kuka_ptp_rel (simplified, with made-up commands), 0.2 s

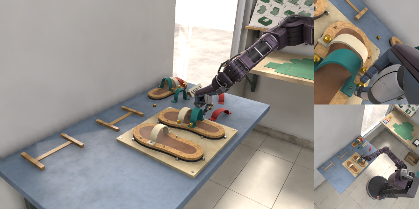R joints 87 26 -113 88 46 -61 93, 595 -81 57, 2 -1 -100, 99 -17 2, 1, tips 13 29 105, 13 49 106, 5 37 58, -9 35 51, -18 33 47. Torso joints 718. Base. Camera 339 784 513, 41 -80 -44, -89 -46 2

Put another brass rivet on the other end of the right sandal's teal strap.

PTP_REL {A1 -0.16, A2 -0.74, A3 0.31, A4 0.00, A5 0.03, A6 -0.63, A7 0.26}
GRIP(0.0)
